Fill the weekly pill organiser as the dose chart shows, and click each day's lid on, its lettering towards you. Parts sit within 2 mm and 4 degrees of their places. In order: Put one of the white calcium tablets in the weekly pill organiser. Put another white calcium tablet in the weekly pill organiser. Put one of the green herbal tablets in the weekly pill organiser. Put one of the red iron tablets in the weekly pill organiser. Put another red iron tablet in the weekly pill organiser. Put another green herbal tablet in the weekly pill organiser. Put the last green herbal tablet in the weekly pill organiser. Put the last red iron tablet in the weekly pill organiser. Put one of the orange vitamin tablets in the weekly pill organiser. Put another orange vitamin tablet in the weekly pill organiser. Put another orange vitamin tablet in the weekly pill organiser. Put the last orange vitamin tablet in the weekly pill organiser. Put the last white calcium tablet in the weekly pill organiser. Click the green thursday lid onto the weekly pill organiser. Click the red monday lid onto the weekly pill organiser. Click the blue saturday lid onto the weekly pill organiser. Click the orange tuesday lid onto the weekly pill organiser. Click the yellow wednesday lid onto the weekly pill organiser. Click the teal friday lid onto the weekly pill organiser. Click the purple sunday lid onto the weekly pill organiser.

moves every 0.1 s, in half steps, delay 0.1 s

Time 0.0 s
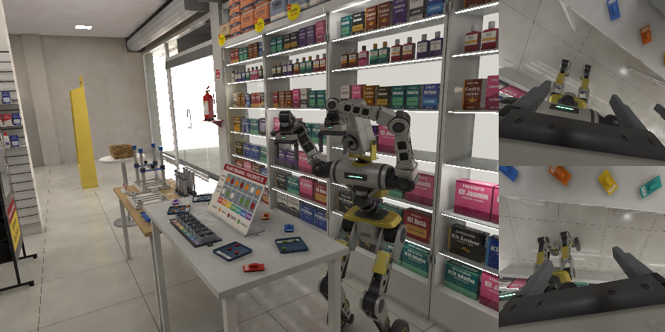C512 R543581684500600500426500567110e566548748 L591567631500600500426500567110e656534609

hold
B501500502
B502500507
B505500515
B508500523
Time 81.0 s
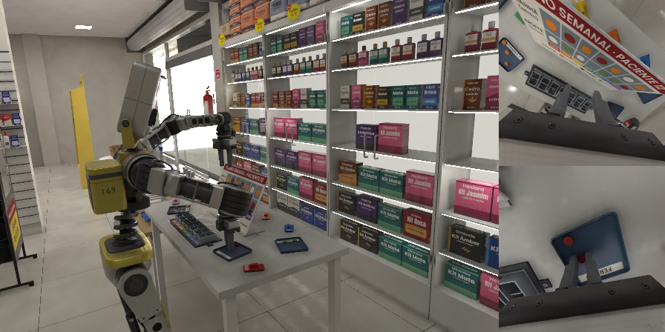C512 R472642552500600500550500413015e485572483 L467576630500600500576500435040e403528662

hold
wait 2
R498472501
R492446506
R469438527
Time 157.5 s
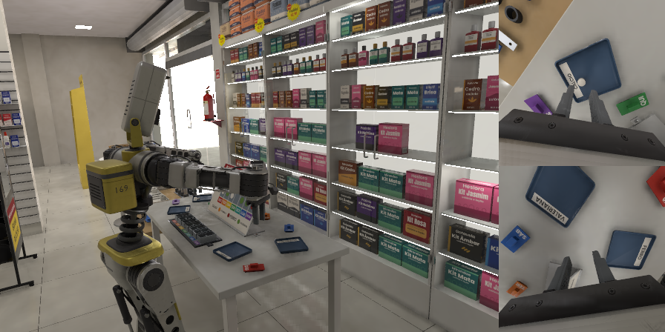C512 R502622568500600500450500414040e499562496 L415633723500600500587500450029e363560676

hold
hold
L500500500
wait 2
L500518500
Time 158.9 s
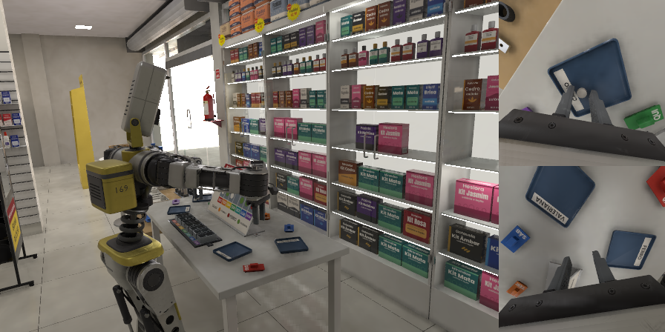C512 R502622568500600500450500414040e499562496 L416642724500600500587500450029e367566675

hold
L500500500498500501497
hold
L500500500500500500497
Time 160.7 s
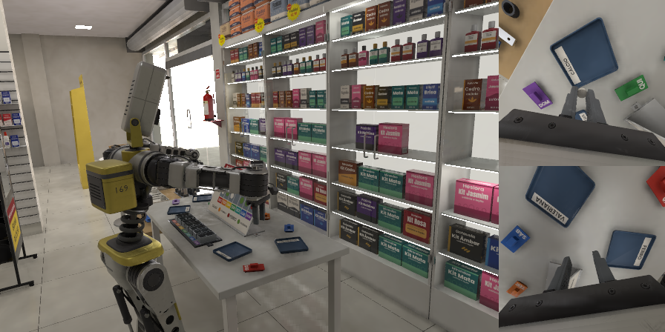C512 R502622568500600500450500414040e499562496 L414628711500600500583500444017e353556677

L484498367498528501500
L486500366498530501500
L486502366498530501500
L486502366498528501500
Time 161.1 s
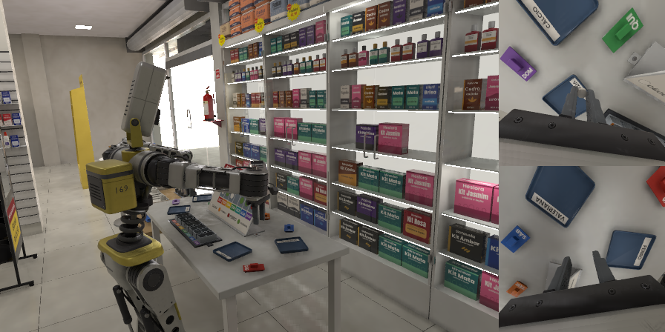C512 R502622568500600500450500414040e499562496 L411627684500600500570500429017e341553676

L485502369498526501500e498492501
L485506369498524501500
L486516370497522499500
L490530400497514499500
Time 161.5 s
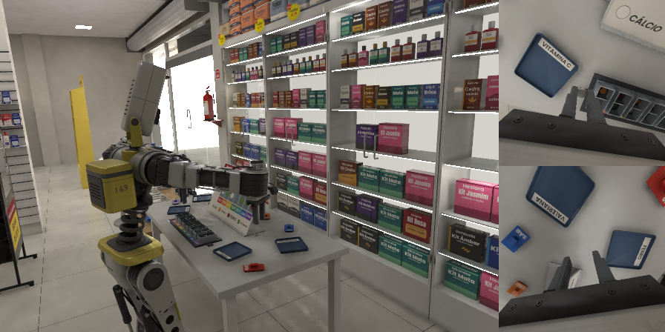C512 R502621568500600500450500414040e499562496 L407627656500600500555500417017e341552676

L493540441
L496538475
L501526493500500500500
L502512499
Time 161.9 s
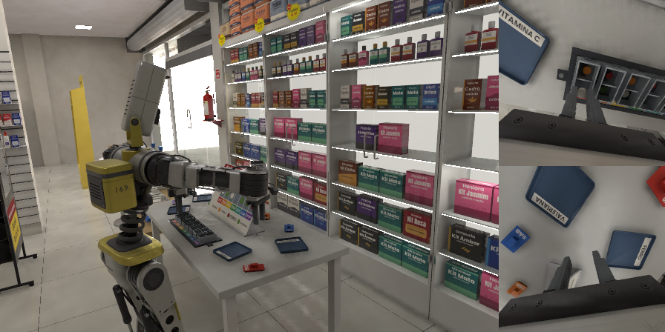C512 R502622568500600500450500414040e499562496 L406634641500600500550500413017e347556677

L500504500
hold
hold
hold
L501504502
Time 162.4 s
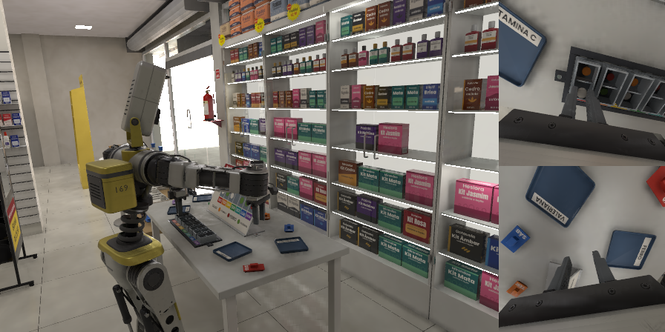C512 R502622568500600500450500414040e499562496 L406636641500600500550500413017e348557677

L501506502
hold
L500502500500500500533
hold
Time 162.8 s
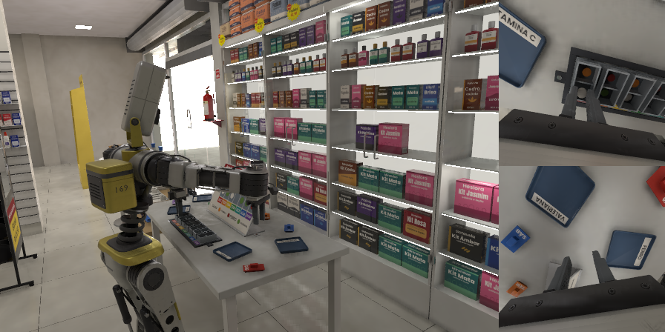C512 R502622568500600500450500414040e499562496 L406637641500600500550500413017e348557677

hold
hold
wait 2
L498500501
hold
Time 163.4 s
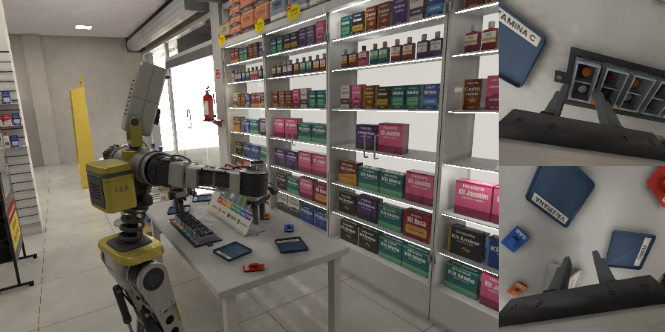C512 R502622568500600500450500414040e499562496 L406637641500600500550500413050e348557677

L500496500
L500478500
L500462500
L500472500
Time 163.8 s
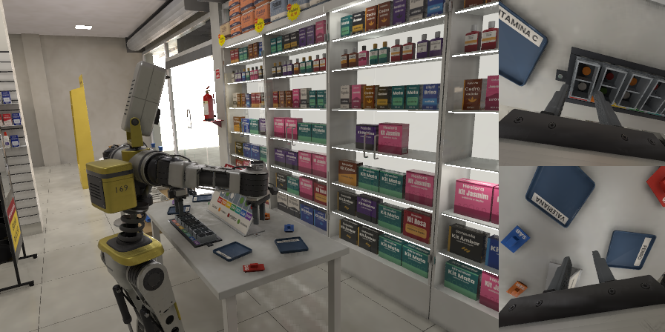C512 R502622568500600500450500414040e499562496 L406634641500600500550500413050e348557677

hold
L500500500
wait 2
L505500524500486500482
L514500551501468497500
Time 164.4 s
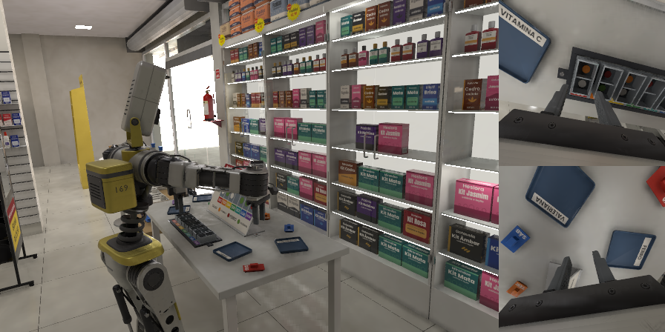C512 R502622568500600500450500414040e499562496 L406631641500600500550500413050e347555677

L519500569500446496500e477492498
L520500575499430494500
L520498575499422494500
L517498570499422494500
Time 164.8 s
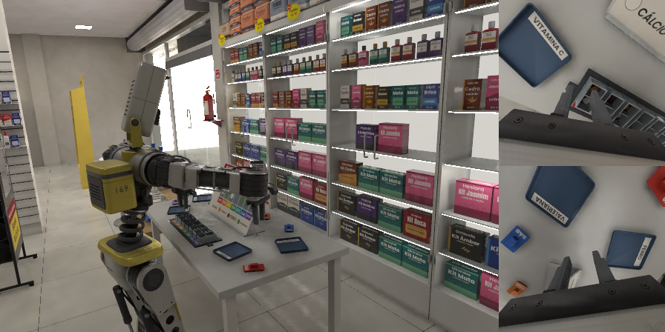C512 R502622568500600500450500414040e499563496 L409631654503600500578498437032e343554677

L517500565498422492500
L517500561498422492500
L516500559496422493500
L515500557495422491500e500502500
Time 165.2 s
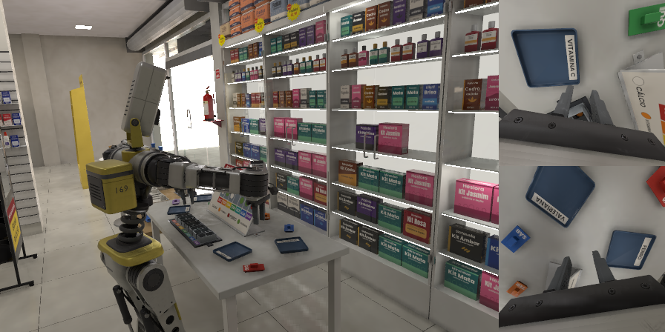C512 R502621568500600500450500414040e499562496 L413631668508600502599493491032e340556676

L515500557495422489500e497498499
L516498559493422490500
L518498558491422491500
L520498557491424491500
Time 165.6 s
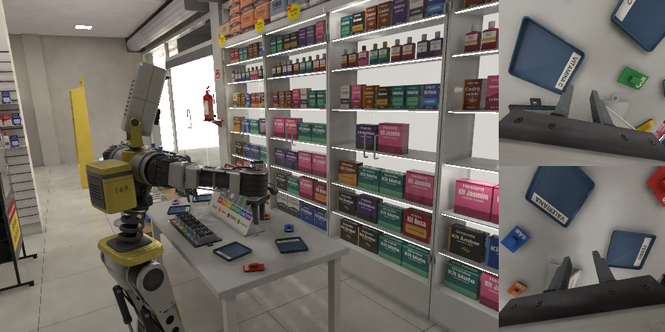C512 R502622568500600500450500414040e499562496 L417631681513599503587487548032e340556676

L520500557491424491500
L523500560490422489500
L531500561488422490500
L538500557488424490500e538498503
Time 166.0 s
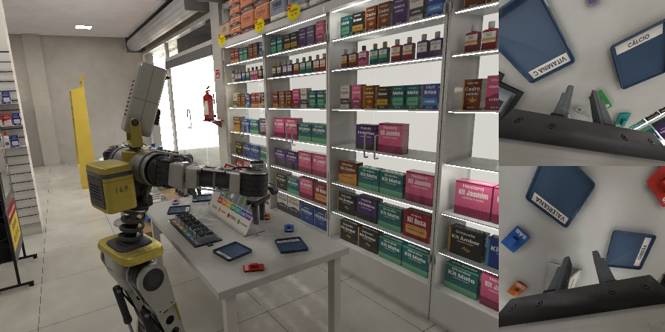C512 R502622568500600500450500414040e499562496 L421631693518598504546488588032e343558677

L554498540488424490500
L567498522487428488500
L562500498489446492500
L545500482493466495500
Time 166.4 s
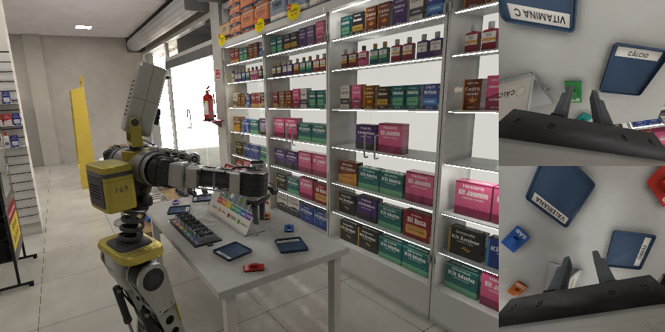C512 R502622568500600500450500414040e499562496 L432631702522597505491496600032e354559677

L526498480
L514500488500496500500
hold
L502500499
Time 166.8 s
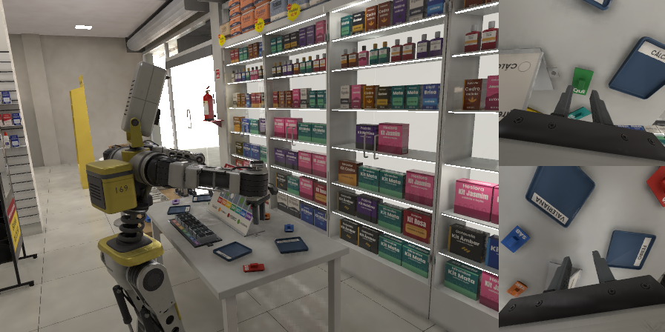C512 R502622568500600500450500414040e499562496 L439631699523597506476500597032e359559677

hold
hold
hold
L504520500499500498500
L510540502
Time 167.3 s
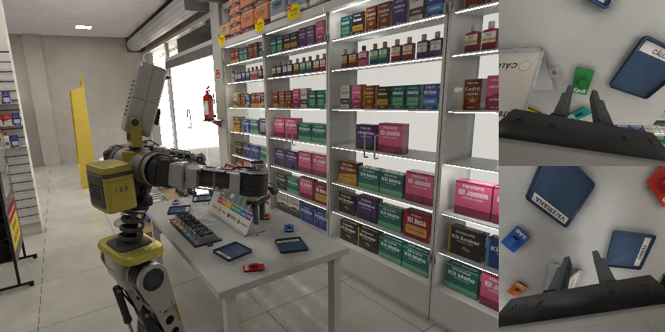C512 R502622568500600500450500414040e499562496 L440631699523597506476500597032e360559677

L510544502
L508534503
L504522500
L503512501
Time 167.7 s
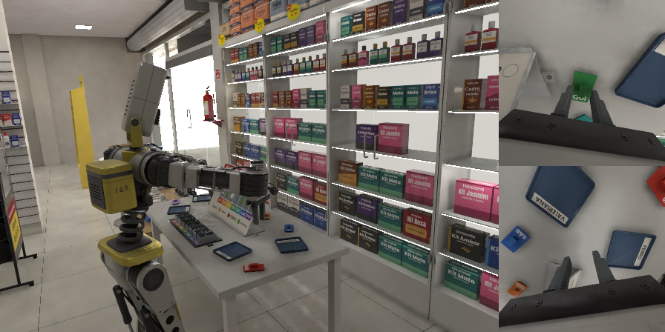C512 R502622568500600500450500414040e499562496 L441639699523597506476500597032e363563676

hold
L500502500
L500500500500500500493
hold
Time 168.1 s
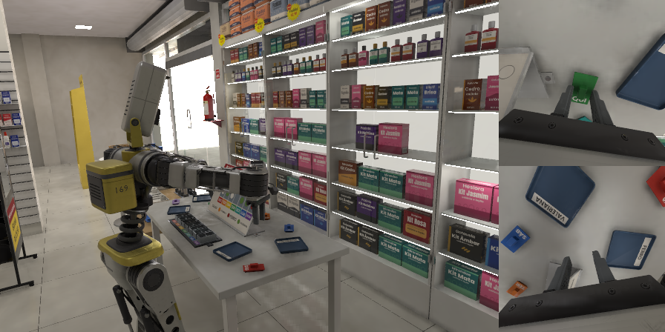C512 R502622568500600500450500414040e499562496 L442640699524597506476500597032e363564676

hold
L500500500500500500493
hold
L500500500500500500493
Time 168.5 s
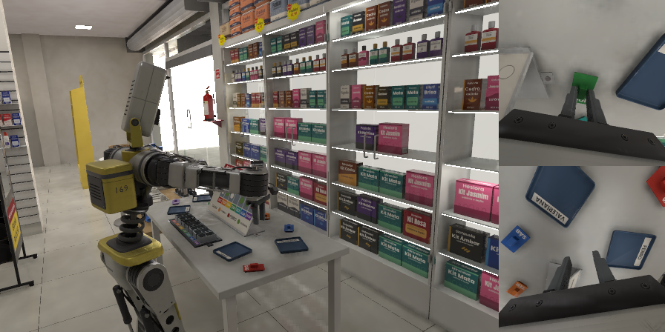C512 R502622568500600500450500414040e499562496 L442640699524597506476500597018e363564676

hold
L500500500500500500495
hold
L500500500500500500495
L500500500500500500504
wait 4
L492472497
L482442496500502500500
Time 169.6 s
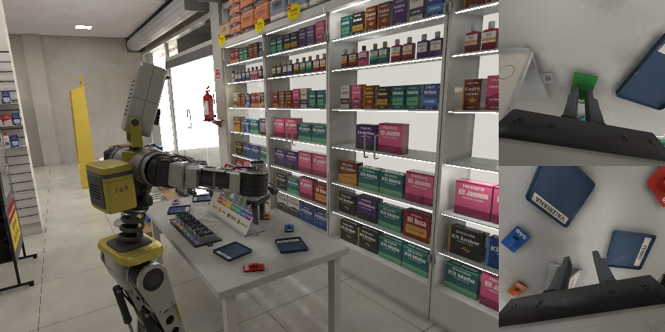C512 R502622568500600500450500414040e499562496 L441640699523597506476500597013e363564676

L462418490504518503500
L438414480506538508500
L426440464508558512500
L426474446508574516500e440478497
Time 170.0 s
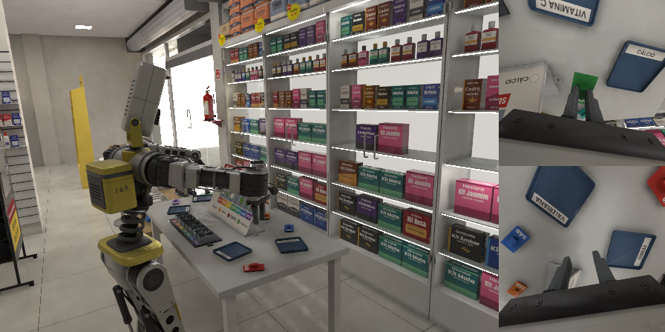C512 R502622568500600500450500414040e499562496 L432623696522598505494496600013e353557677

L448496428508582516500e467482497
L476500416506582517500e493492499
L494502413505582515500e516494501
L502502416503582514500
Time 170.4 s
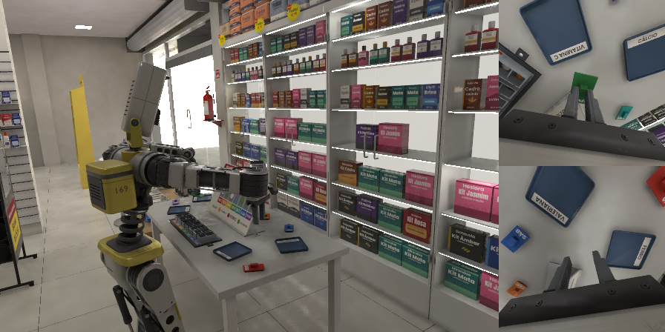C512 R502621568500600500450500414040e499563496 L422621680512599501551493585013e345553677

L503502418500582513500
L507500420499582512500
L510500421496582511500
L511500420494582510500
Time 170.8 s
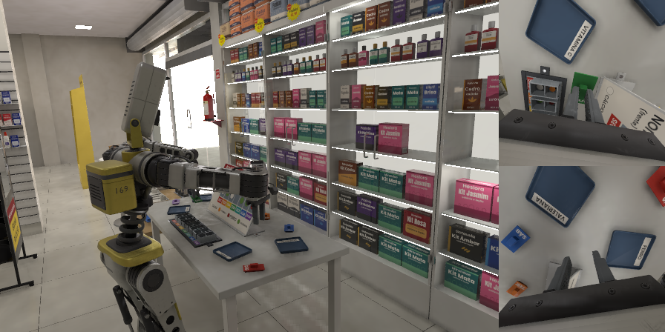C512 R502621568500600500450500414040e499563496 L423622663502600498592499540013e351552677

L511500420493582508500
L511500420490580507500e557498494
L510500419488580508500e563498491
L510500414488580506500e565504487
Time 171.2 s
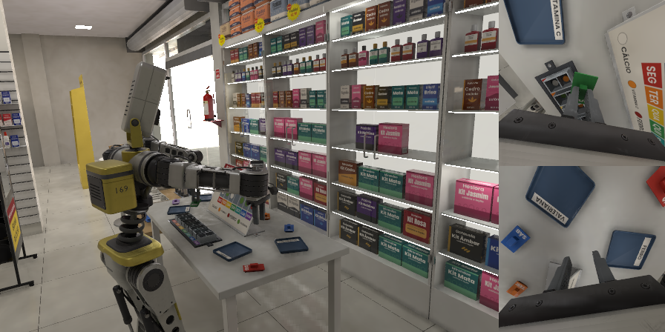C512 R502621568500600500450500414040e499563496 L426622646493599493598506480013e363552676

L512504409485580505500e568510484
L512506404484580504500e573512476
Re500504500 L514514394482576505500
L510524392484566504500
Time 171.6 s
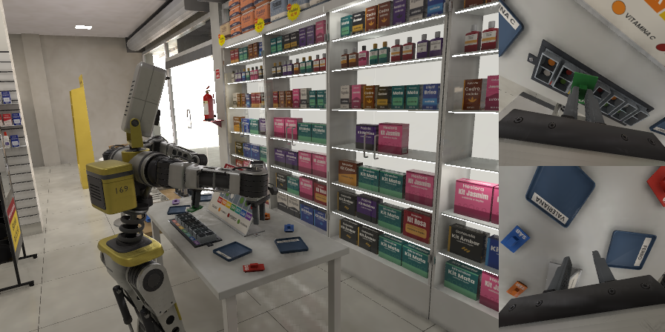C512 R502622568500600500450500414040e499563496 L428623626483598490569504428013e377553673

L506534419489538501500
L497542454496512500500
L496532484
L497520495499500498500
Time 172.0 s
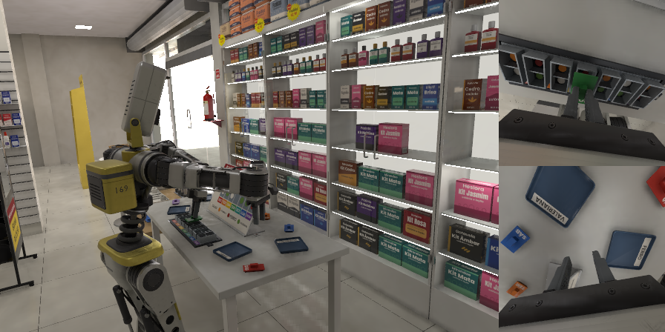C512 R502622568500600500450500414040e499562496 L429630611479597488550500413013e390559667

hold
L498502501
hold
hold
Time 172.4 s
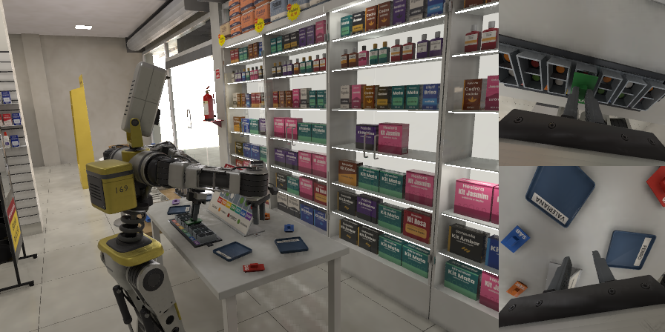C512 R502622568500600500450500414040e499562496 L428632611480597488550499413013e390560667

hold
L500500500501500502500
L501500502
L501504502
L500508500
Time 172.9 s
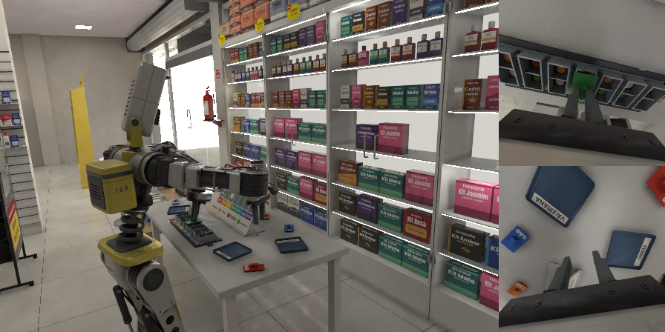C512 R502622568500600500450500414040e499562496 L428632611479597488550500413013e390560666

L500510500
L500512500
L500512500
L500514500
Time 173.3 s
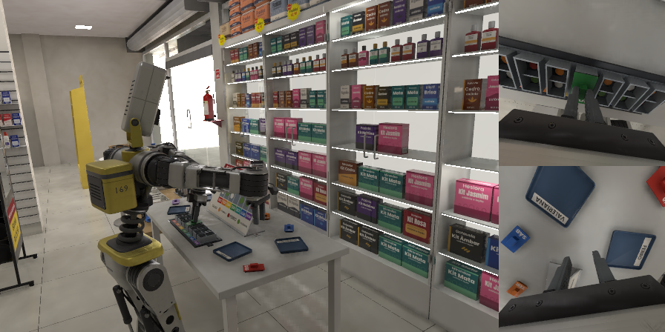C512 R502622568500600500450500414040e499562496 L428634611479597488550500413013e390561666

L500518500
L498524501
hold
hold
hold
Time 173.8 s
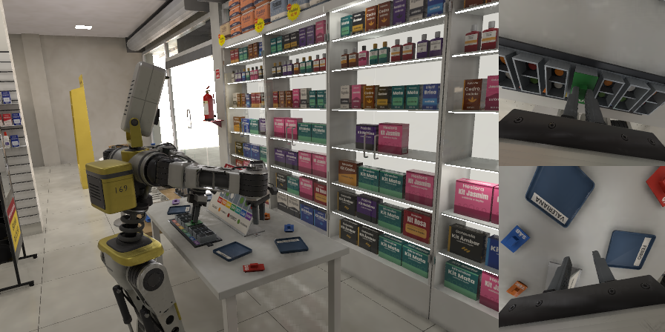C512 R502622568500600500450500414040e499562496 L429634611479597488549500413013e391562666

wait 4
L498510501
L498500501
L498496501
L498494501
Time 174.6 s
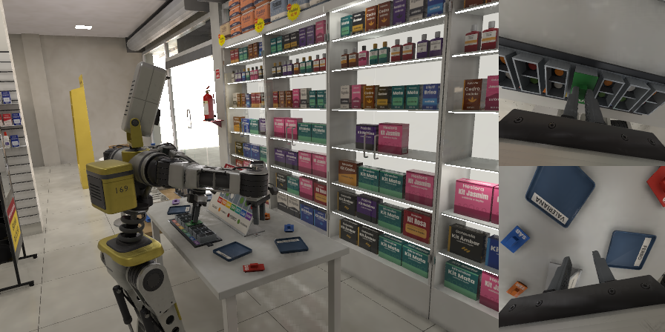C512 R502622568500600500450500414040e499563496 L429634611479597488550500413013e391562666

hold
hold
hold
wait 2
L500504500
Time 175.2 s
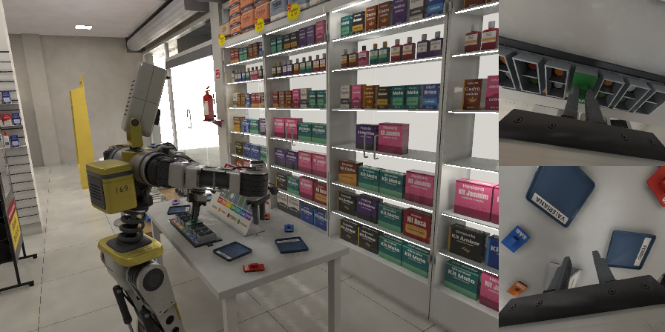C512 R502621568500600500450500414040e499562496 L428634611480597488550500413013e390562666

L500508500
hold
L498504501500500500519
hold
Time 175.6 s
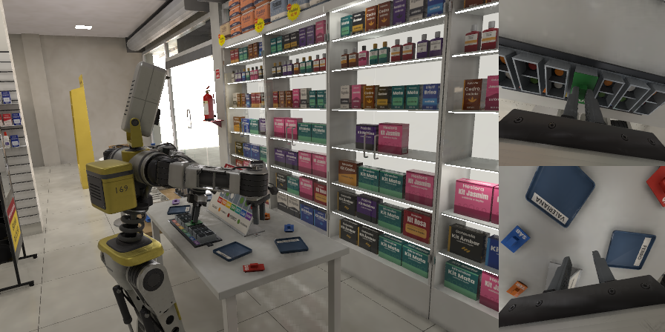C512 R502621568500600500450500414040e499562496 L429634611479597488550500413014e391562666

hold
hold
L500498500
L504484503
L509470504
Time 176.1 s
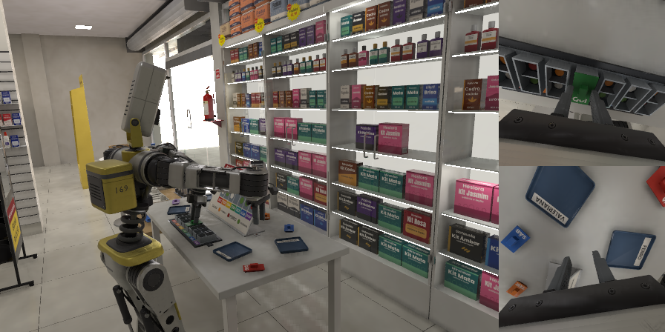C512 R502622568500600500450500414040e499562496 L428634611479597488550500413032e391562666

L509468504
L505474502
L503484501
hold
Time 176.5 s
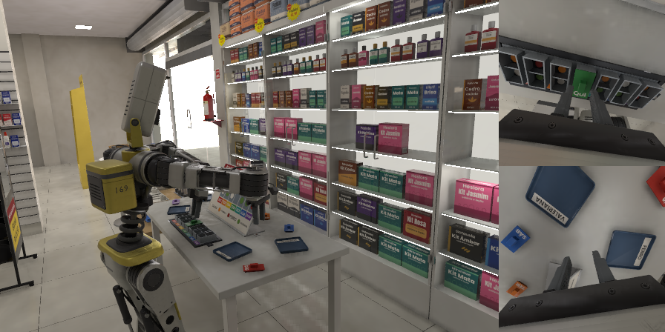C512 R502622568500600500450500414040e499562496 L430628612479597488550500413032e390559666

hold
hold
R498502474500496500492 L494486523502496499500
R494504447500488500500 L488470547504490498500
R489506420500478500500 L481452570505482497500
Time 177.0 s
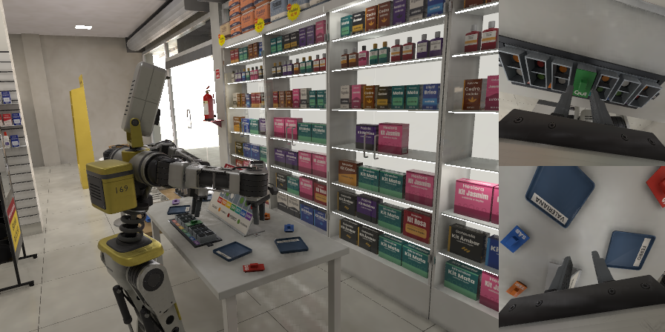C512 R502622566500600500451500413032e498562494 L430627613479597488550501414032e389558667

R488506405500468500500 L478440590508476498500
R489506398500462500500 L474434600510468497500
R488506396498458501500 L474432603511464495500
R486508397498458501500 L474432603512460494500
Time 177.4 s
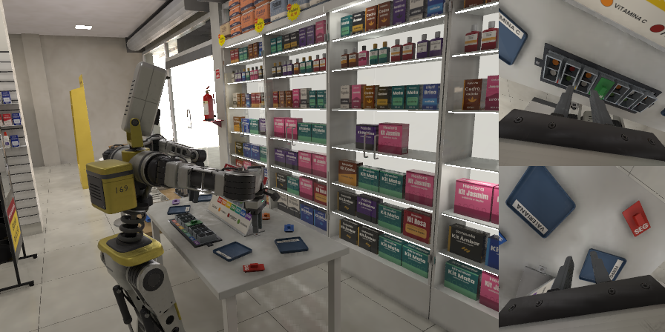C512 R500623547500600501470501404032e487559476 L425615631483598490565504424032e373550674

R486510397500460500500 L474432605512460494500e420466507
R488512396500464500500e409474436 L474432605511460495500e427468501
R489516403498468501500 L474432603510458493500
R491520428499480498500 L475432602510460493500
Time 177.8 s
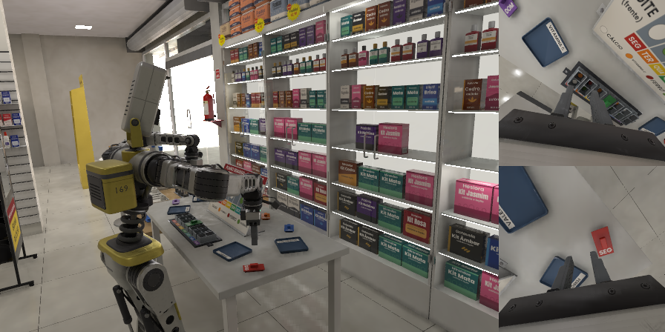C512 R497625525500600500499500400032e469552460 L420600654491599494585505447032e355543676

R495524455 L476432604508462494500
R499520480498500501500 L476432604507466492500
R502514495 L475436598505472493500
R500508500 L479448578504482496500
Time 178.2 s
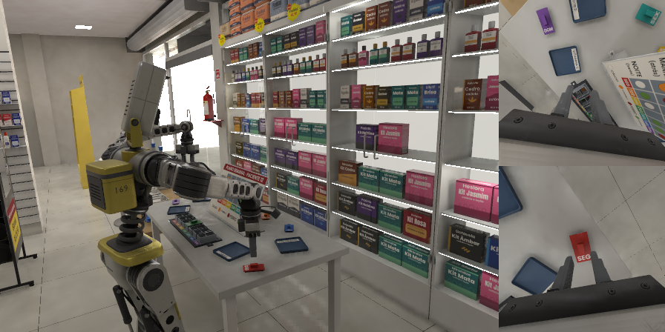C512 R496630514500600500508500400032e460549456 L414585676498600498596502473032e344541675

R500504500500500500500 L486462556502490499500
R500500500 L494480528
L500494509
hold
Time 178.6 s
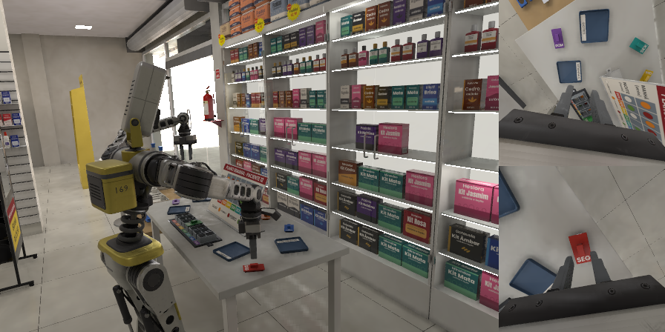C512 R496631514500600500508500400032e461549456 L411576689500600499598500483032e343539674

L500502500
hold
hold
R501522502
R502544504
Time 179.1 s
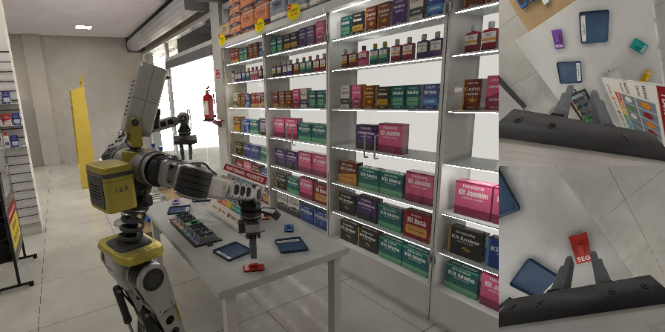C512 R496631514500600500508500400032e461549456 L411577689500600500598500482032e343539674

R501546502500498500500
R502536499
R500522500
R500512500
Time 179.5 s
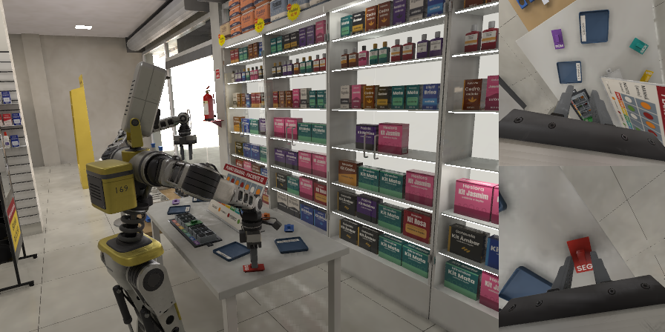C512 R496640514500600500509500400032e465550458 L411577689500600500598500482032e343539674

R500506500
hold
hold
R500500500500500500493
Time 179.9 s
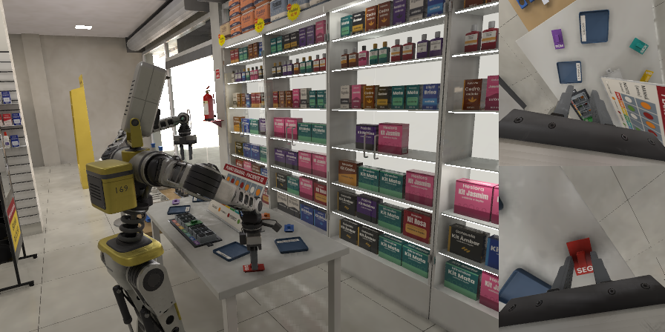C512 R496641514500600500508500400032e466550459 L411577689500600500598500482032e343539674

hold
R500500500500500500493
hold
R500500500500500500493
